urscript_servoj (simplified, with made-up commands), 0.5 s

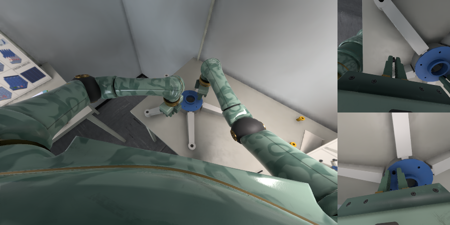R joints 46 -2 -30 61 59 -121 165, 538 -95 66, 0 -1 -100, -99 11 0, 18. L joints 61 22 -84 103 93 -109 -6, 380 50 92, 0 -1 -100, 86 -51 0, 8. Torso joints 380. Base. Camera 115 12 617, 45 9 -89, 19 -98 0
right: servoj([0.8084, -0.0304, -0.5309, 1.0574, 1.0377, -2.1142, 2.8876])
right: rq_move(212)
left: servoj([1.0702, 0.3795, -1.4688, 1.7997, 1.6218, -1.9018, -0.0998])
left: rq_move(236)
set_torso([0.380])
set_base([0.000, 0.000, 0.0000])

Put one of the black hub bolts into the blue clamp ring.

right: servoj([0.8199, -0.0149, -0.5634, 1.0602, 1.0653, -2.1015, 2.6950])
right: rq_move(217)
left: rq_move(255)
set_base([0.000, 0.000, 0.0003])
